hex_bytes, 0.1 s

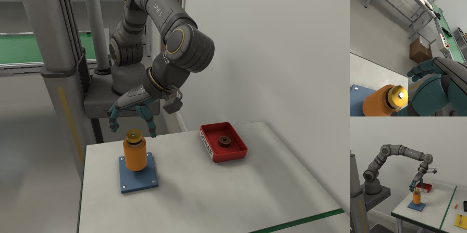R -77 317 358, 0 100 -1, -98 0 20, 75, tips 13 -4 104, 18 83 105, 4 83 106. Camera 467, 3 61 79, 100 -4 0

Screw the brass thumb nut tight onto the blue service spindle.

7A17DB7588038ED840120800800800800800800800800800
